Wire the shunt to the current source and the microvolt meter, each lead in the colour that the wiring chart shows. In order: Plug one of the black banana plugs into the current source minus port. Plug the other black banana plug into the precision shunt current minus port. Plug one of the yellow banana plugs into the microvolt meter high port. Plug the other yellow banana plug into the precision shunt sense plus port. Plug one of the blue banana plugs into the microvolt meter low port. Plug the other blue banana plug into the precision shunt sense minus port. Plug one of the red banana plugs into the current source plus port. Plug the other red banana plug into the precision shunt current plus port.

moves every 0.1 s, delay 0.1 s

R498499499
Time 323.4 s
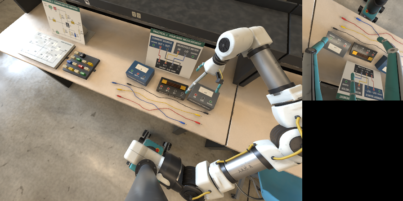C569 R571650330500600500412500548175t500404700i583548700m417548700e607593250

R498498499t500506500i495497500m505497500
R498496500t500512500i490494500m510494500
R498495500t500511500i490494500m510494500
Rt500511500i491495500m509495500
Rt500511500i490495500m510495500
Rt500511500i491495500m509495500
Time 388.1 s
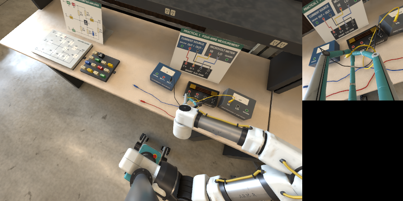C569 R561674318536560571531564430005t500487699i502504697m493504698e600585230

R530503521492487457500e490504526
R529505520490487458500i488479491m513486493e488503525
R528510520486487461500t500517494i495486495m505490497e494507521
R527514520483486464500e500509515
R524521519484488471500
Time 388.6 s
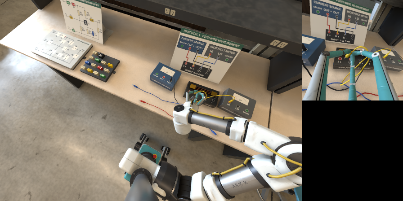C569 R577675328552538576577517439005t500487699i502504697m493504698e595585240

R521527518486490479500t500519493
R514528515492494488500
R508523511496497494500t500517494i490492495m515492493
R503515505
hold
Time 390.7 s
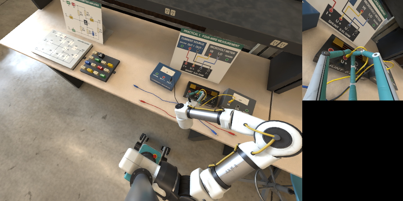C569 R586691336553537576585479451005t500488699i503506697m494505698e595594252

Rt500519493i486487492m517488491
Rt500521492i483486491m520487490
Ri482485490m521486489
Rt500521492
R499502499
R499505499
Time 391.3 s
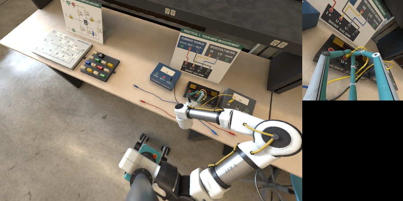C569 R586692337553536576585479451005t500488699i502506697m494506698e594594253

R499508499
R498510499
R499507500
R499506499
R499503500t500518493i484486492m517487491
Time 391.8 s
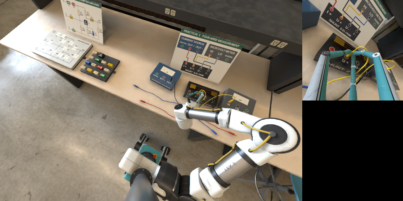C569 R586694337554536576584479451005t500489698i503506697m495506698e595596255

R499499499t500508497i496493497m506493496
R499497499t500496500i509500501m493501500
Rt500492501i513503502m489503501
R499496500498503502500t500492501i514503503m488504502
R498495502495508505500i510503502m494503502
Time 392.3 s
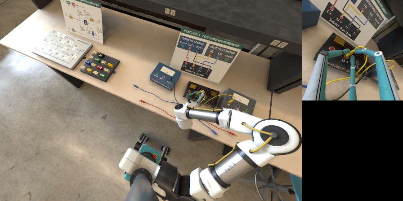C569 R586693336553537576585479451020t500482699i513508699m487508698e595595254

R497493504491515509500t500499500i504501501
R496492506487521513500t500501500
R496491507486527518500i501501501e495498503
R497491508485531522500i501502501
R497491509486533526500
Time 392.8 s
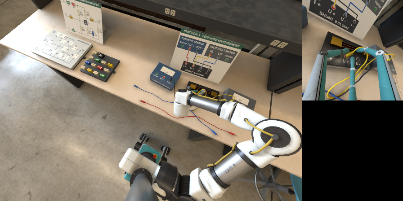C569 R587692337563557553571484432027t500480699i518509700m483510700e593594254

R498492509487534528500i501501500
R501492508490535529500
R503493507493536529500
R504494505496536530500i500500499
R505494504498536530500
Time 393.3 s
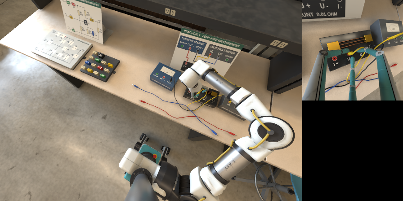C569 R586691337549586511533493406027t500481699i518510700m483510700e596601258

R506495503501534529500
R506496502503532527500i499500500
R505497501504528523500t500503500i497498501m503498500e523519488
R504497500504524519500t500505499i495497499m507496498
R503497499504517513500t500501500i499499500m502499500
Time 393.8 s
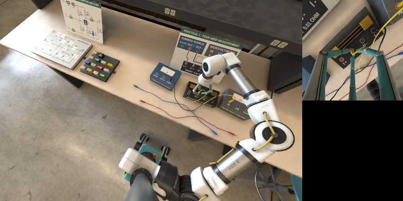C569 R586691338512599497488499401023t500483699i515509700m485509700e605611256

Rt500504500i496498500m504498500
Ri497498501
R498499500500501500500t500504500m504498500
Rt500504500i496497500m504498500
Rt500504500i495497500m504498500
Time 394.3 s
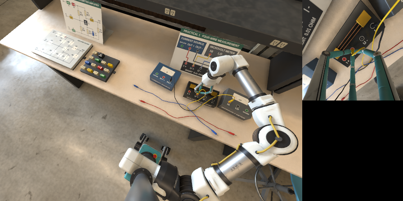C569 R586691338503600499476500403011t500488699i511506700m491506699e609613253

Rt500504500m504498500
Rt500504500i499500500m499500500
Rt500503499i494497498m505497498
Rt500511495i484491493m515491493
Rt500518492i475485487m525486488
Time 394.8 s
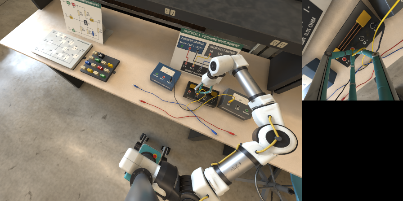C569 R586691338504600499476500403004t500492699i507504700m493504699e609613253

Rt500519492i473484486m526485487
R499500499
R499502499
R499505499
R499508500
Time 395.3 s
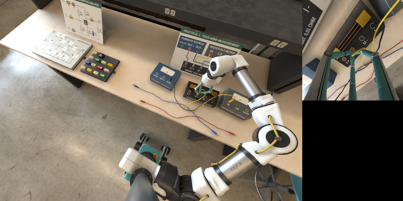C569 R586691338504600499476500403001t500494698i506503699m493504699e609613253

R499510500
R499513500
R499513500
hold
hold
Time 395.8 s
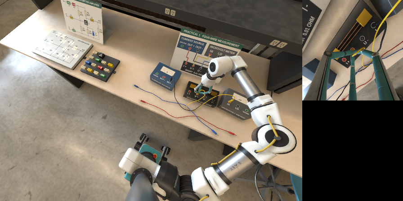C569 R587693339504600499476500403001t500494698i506503699m494504699e610614254

R500503500
R500499500
R499497500
R499496499
hold
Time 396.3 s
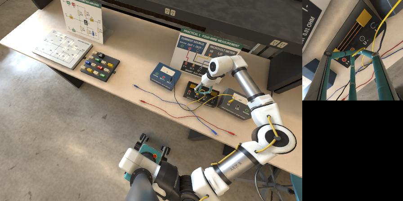C569 R586692338504600499476500403001t500494698i506503699m493504699e609614253

hold
hold
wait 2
R499496499
hold
hold
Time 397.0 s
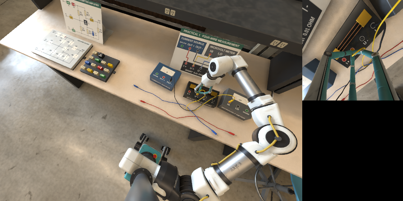C569 R586692338504600499476500403001t500494698i506503699m493504699e609614253

R498496499
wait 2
Rt500516493i477487488m524486488
Rt500508497i487493494m513492494
Rt500499500i499500499m501499499
Rt500495501i504502500m497502500
Rt500496501i504502500
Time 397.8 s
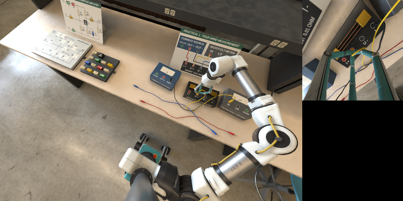C569 R586692338504600499476500403004t500492699i507504699m492504699e609614252

Rt500497501m498502500
R499495499t500494500i505503500m495503500
R499486499t500491500i508505500m492505500
R500473494
R501462488
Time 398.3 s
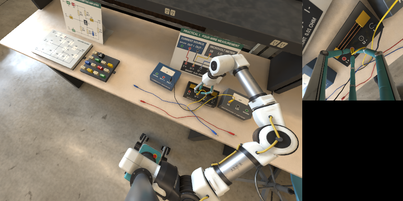C569 R586689338504600499476500403024t500481699i515509699m484509699e609613252

R505458476499496500500
R508458463498488499500
R510467454496477499500e514488464
R510477452494467499500
R510487454493460499500
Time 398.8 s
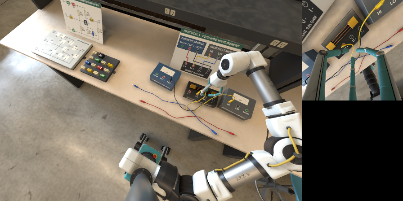C569 R590673325505600498492498400028t500480699i518510699m482511699e612607243

R509494458492457499500
R509497461491456499500
R509499463490456500500e511506482
R509500465490456500500e510506483
R509502466490456501500e510507483
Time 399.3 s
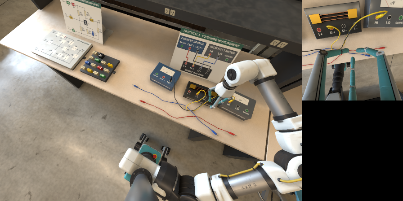C569 R594671307510599491553487416028t500480699i518510699m482511699e617607231

R508502468489456502500e510509485
R508503469489457503500e507504484
R508504471488457503500e505500484
R508505472488457504500e505501484
R508506472487457505500e506504486
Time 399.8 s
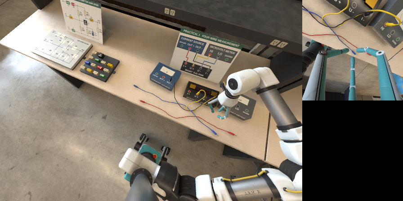C569 R599672293515597483592480467028t500480699i518510699m482511699e621609224

R508509473487457506500e504501485
R508512474487457506500e505503485
R508516475487458507500e507508486
R508522476486458507500e509514490
R509531477485459508500
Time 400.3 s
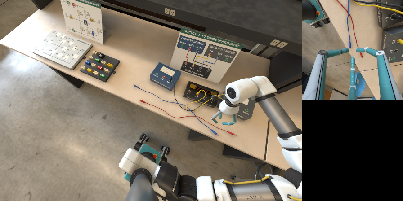C569 R603678282520595476594488532028t500480699i518510699m482511699e623609218

R508538479487464507500
R507545482490474505500
R505544487495485503500
R503538492
R500526496e504509497
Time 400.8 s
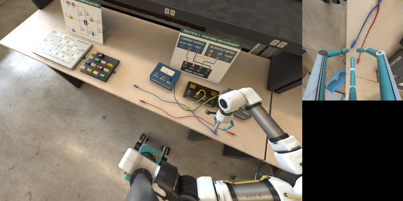C569 R607695274523593471573503568028t500480699i518510699m482511699e627618215

R499513498e501504500
R498504500500500500500
hold
R499499500
hold
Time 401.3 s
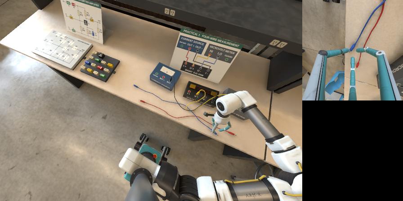C569 R608700273523593471572504569028t500480699i518510699m482511699e628621215

R499500499
R498506499
R498514500
R498520500
R499521499
R499518499
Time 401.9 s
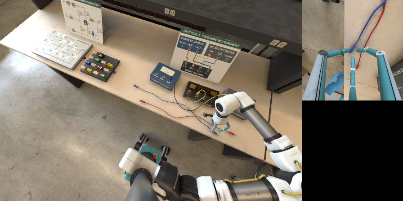C569 R608704273523593471573504569028t500480699i518510699m482511699e629622216

R499514499t500503500i498499500m502499500
R498508499t500505500i496497500m504497500
Rt500505500
Rt500505500i500498502m504498500
Rt500505500i501499502m504498500
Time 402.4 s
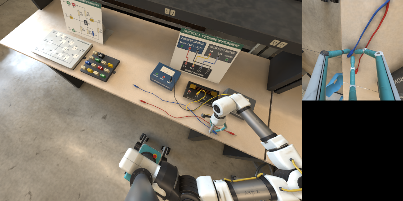C569 R608710274523593471572503569017t500484699i510507697m486508699e629625217

Rt500501500i501499502m504498500
Rt500499500i505501502m500499500
Rt500509497i496495499m508494497
R500501499t500517493i487490494m517490492
Rt500522491i479486490m524485488
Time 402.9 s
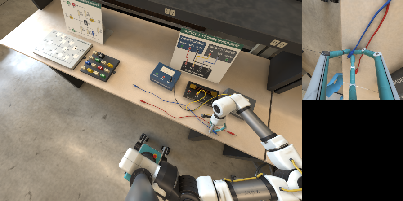C569 R608710273523593471572503569011t500487700i507506698m489507699e629625216

Rm518485491
Ri482485490m514484492
Ri483485491
Ri483484491m514484492
hold
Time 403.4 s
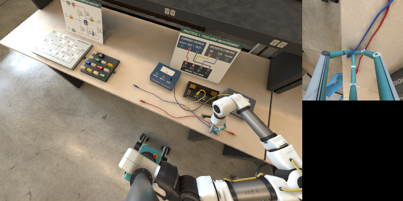C569 R608710273523593471572504569005t500489698i504506697m495507697e629625216

Ri484484491m514483492
hold
R500495499
R500486500t500520493i485483491m513482492
R502473501502499499500t500517494i489485493m509484494
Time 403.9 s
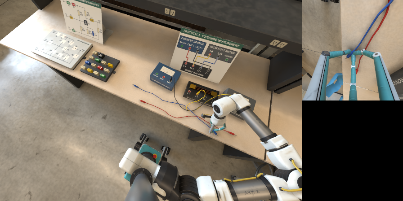C569 R608710273523593471572504569005t500489698i504506697m495506697e629625216

R504459502504498498500t500514496i493488496m505487496e497485486
R511449504511496495500i494488496
R519441506520493491500t500517494
R527440509529489487500t500518493
R532444512535487485500t500520492i492487494m508487495
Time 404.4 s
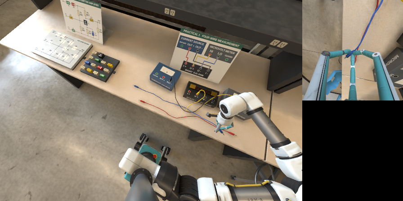C569 R612694275529594482569492572005t500487699i503504697m493505698e629619207

R535453514538488484500t500522491i490485493m510485493
R536463517539491485500t500523491i488483492m513483492
R533472518540498489500t500518493i492486494m509486494
R529479518541505495500t500516494i495487495m506487496
R525484518542511502500m505487496
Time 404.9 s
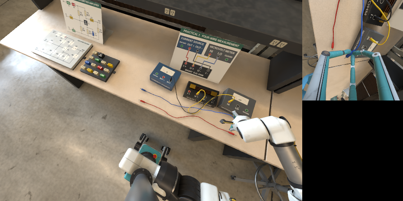C569 R628674286546581537553442562005t500487699i503504696m493504698e630631180

R522488517542514508500t500521492i493486494m508486495
R520492517540515514500t500524490i491484493m510485493
R518495518539515517500t500523491i490483493m512484493
R517499518538514521500m511484493
R516502518537513523500i491483493
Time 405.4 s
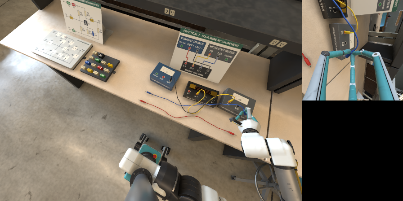C569 R638668296549554568568428508005t500487699i503504696m493504698e627647164

R516506519534513526500
R516510520530514528500
R515516522524513528500t500519493i495485495m506486495
R513521521518511524500t500516495i498488497m503489497
R511524518512508518500
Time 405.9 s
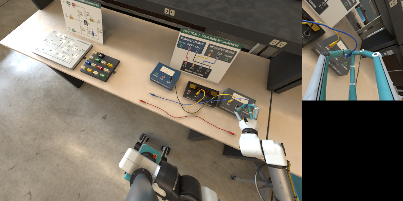C569 R646670306548537580586464465005t500487699i503503696m493504698e626652160

R507524514t500518494
R503518509t500521493
R500511504
Rt500519493
Rt500517494
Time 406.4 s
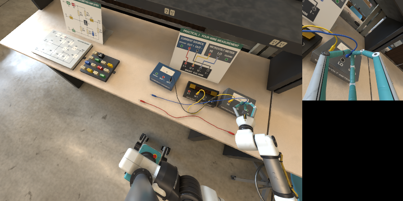C569 R649679311548536580588482456005t500487699i503504696m493504698e627650165

hold
Rt500519493m504489496
hold
hold
hold
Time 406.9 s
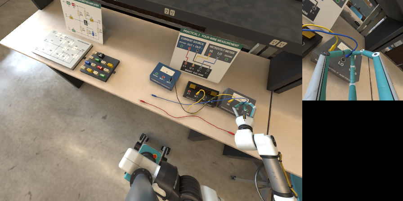C569 R649680311548536580588482456005t500487699i503504696m492504698e627650165

R499499500
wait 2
R499504499503500498500
R499509498505500496500
R499510498504500496500
R498506499
R498504500
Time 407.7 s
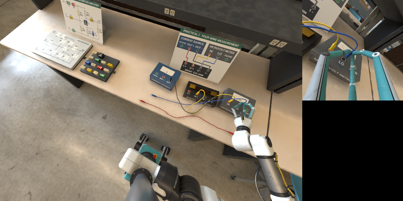C569 R650682311549532582587481455005t500487699i503504696m492504698e627651164

R498504500
R498505500
R498505500
R498504500t500518494
R499503499t500520492i495486495m507487495
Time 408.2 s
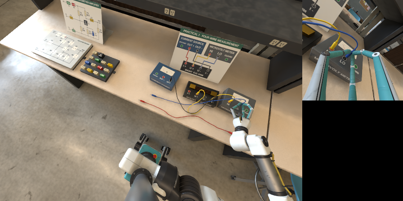C569 R650684311549531582587481455005t500487699i504504697m493504698e627651164

R499502499500500500500t500522491i492484493m509485494
R499502499t500523491i490482492m511483493
Rt500522492
hold
R499503500
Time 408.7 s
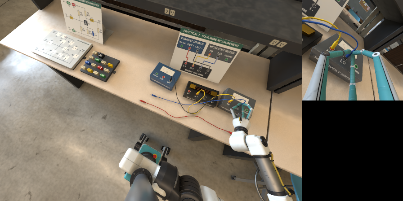C569 R650684311549530582587481455005t500488699i504504697m493504698e627651164

R499506500
R499509500
R499510500
R499509500i490481492m509483493
hold
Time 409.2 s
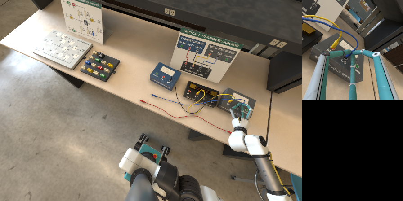C569 R650686312549530582587481455005t500488699i504504697m494504698e628652164

R500505500t500511496i494491496m504492497
R500501500t500499500i499500500m499500500
R500499500i500501500
Rt500499500i501500500m497501500
R501497500496499502500t500498500i501500500m497501500
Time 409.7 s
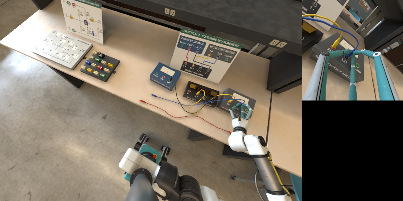C569 R650686311549530582587481455007t500486699i506505697m494505698e628652164

R502495501491497506500t500498500i502500500m497501500
R503492502484495511500t500495500i507503501m493503501
R502489504479493516500t500495500i510504501m493503501
R502487505473491519500t500495501i507503502
R502486507468490520500t500499501
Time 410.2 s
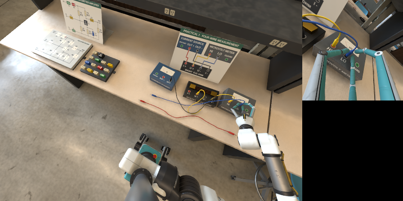C569 R651686311541548578591484462022t500480699i514509698m486508699e628649166

R501486508464489520500t500502501m499501501e511459562
R500487510461489519500t500503500m499501501e508452576
R499488510460490517500
R498489510461492514500
R498491509464493510500t500501500m501499500
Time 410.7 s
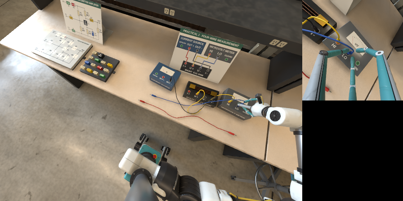C569 R650684312513589545598496481026t500481700i516510699m483510700e631632192

R497493508469494507500t500506498i494496498m507496498
R497495505477496504500t500502500i499499500m501499500
R498497503487498502500t500504500i497498500m504498500
Rt500503501i498499501m503498501
R500498498498500499500t500504500i497498500
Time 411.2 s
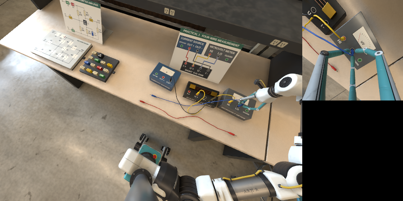C569 R649683312500600506599501490019t500484699i514508699m487508699e626622222

Rt500505500i496498500m504497500
Rt500505500i496498500m505497500
R498499500t500505500i496498500
Rt500499500i496498500m500500499
Rt500499499i496498500m500500499
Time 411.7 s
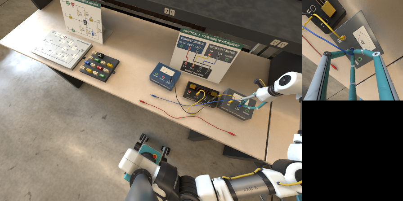C569 R649682312500600503600500490005t500491700i508505699m493504700e626622223

Rt500508497i492495497m510494496
Rt500516494i485491492m519489492
Rt500516494i484490491m520488491
R499500499
R499502499
R498505499
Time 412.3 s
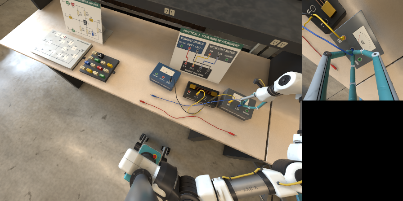C569 R649683312500600503599500490002t500493699i506504699m494504699e626622223

R498507500t500516494i483490492m520488491
R499510500t500518493i480488490m523486489
R500512500t500520493i478487489m525485488
R500513500t500521492i477486488m526484487
Rt500520492
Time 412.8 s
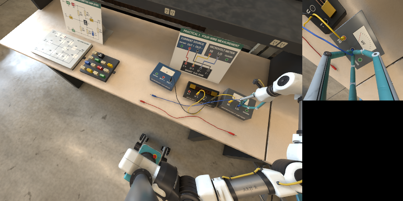C569 R649684312501600504600500490002t500493698i506504698m494505699e627622224

hold
hold
R499503500
R499499500
R499497500
